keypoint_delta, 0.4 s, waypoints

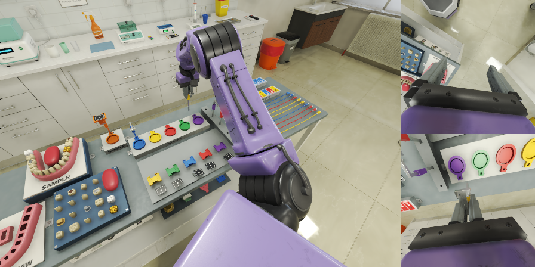R -62 483 679, -6 99 11, -86 0 -51, 12. L -533 307 -235, 0 100 0, -61 0 -80, 94. Base. Head -53 48. Camera 650, 0 75 66, 100 0 0

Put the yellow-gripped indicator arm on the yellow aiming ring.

R352498408491500489512500501 L500500499501500501501499501 B500500500
